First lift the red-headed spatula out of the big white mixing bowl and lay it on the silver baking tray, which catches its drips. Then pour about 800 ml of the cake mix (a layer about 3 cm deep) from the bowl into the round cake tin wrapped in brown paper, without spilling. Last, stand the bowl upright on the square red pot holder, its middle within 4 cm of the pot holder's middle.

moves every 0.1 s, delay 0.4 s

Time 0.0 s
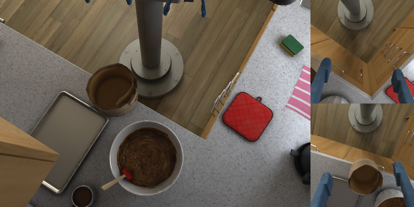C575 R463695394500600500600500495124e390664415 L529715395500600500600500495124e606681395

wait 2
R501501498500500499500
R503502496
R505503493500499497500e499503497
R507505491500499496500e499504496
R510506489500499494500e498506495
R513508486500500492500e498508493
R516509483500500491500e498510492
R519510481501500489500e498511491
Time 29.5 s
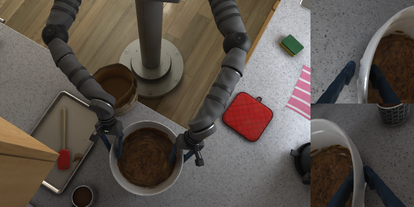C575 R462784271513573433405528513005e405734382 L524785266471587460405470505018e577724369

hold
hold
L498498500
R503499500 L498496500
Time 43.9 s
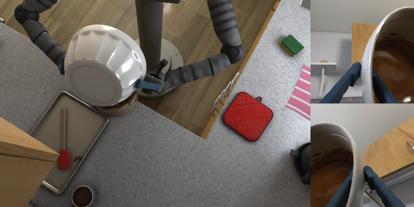C575 R425716347514403479401485502005e362756421 L485717328466412468414516547006e584760379

L498490505
R503493503
R504493503496498502500
L498491505
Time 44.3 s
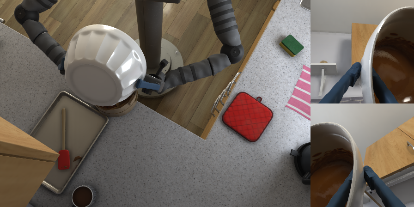C575 R425716347514403479401485503005e362756421 L485717329466411469414517547006e584760379

L498491504498503502500
R503493503
R503493503496499502500 L497490504
L497490505
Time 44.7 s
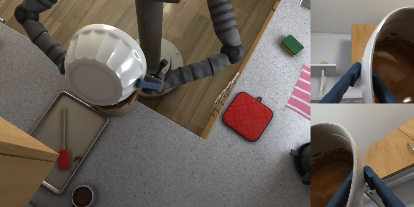C575 R425716347514403480401485503005e362756421 L485717329466411469413517547006e584760379

L498490505498503501500
R503493503496498502500
L498491505
R503493503
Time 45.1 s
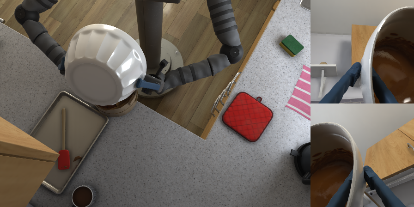C575 R425716347514403480401485503005e362756421 L485717329466411470413517547006e584761379

L498491505499503502500
R503493503496499502500
L498491504498503502500
hold
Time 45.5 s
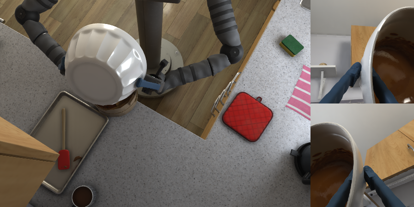C575 R425716348514403481401485503005e363757420 L485717330466410471413517547006e584761379

R503493502 L497491504
hold
R503493503496498502500 L498491505
R503493503
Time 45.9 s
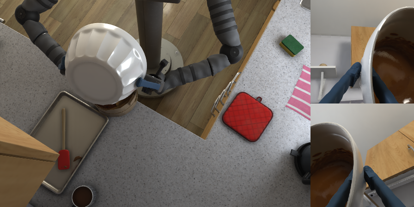C575 R425716348515403482401484503005e363757420 L485717330467410472413517547006e584761379

L498491505498503501500
R503493503496499502500
R503493503
hold
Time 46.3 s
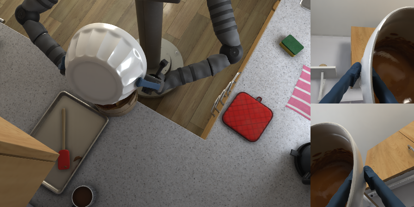C575 R425716348515403483401484503005e363757420 L485717330467410472413517547006e584761379

R503493503 L498491505499503502500
R503493503496499502500 L498491505498503502500
hold
R503493502
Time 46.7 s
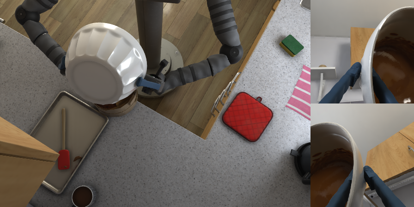C575 R425716348515403483401484503005e363757420 L485717330467410473413518547006e584761379

R503493503496498502500
L498490505
hold
L498491505
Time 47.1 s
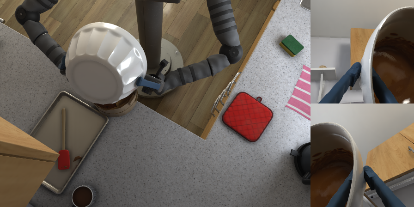C575 R425716349515402484401484503005e363757420 L486717331467409473413518546006e583761379

R503493503496499502500 L498491505498504502500
hold
R503493503496499502500
hold
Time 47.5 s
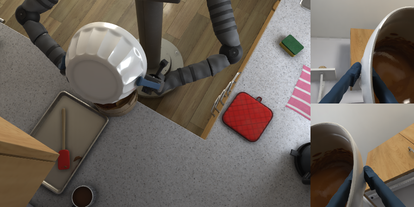C575 R425716349515402485401484503005e363757420 L486717331467409474413518546006e583761379

L498491505499503501500
R503493502496498502500
R503493503 L498492505498503501500
hold
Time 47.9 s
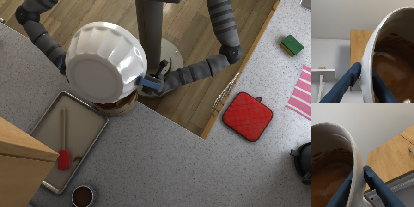C575 R425716349516402486401484504005e363757420 L486717331468409475413518546006e583761379

hold
hold
R503493502 L498491504
R503493503496499502500
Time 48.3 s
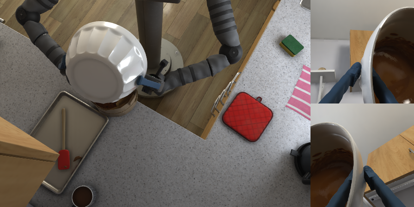C575 R426716350516402486401483504005e363757420 L486717332468409476413518546006e583761379

hold
hold
L497491503499503502500
hold
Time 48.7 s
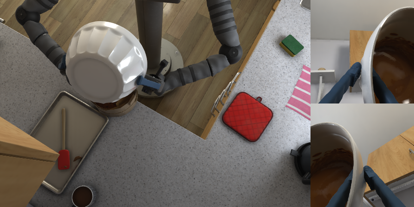C575 R426716350516402487401483504005e363757420 L486717332468409476413519546006e583761379

hold
L498492504
hold
hold
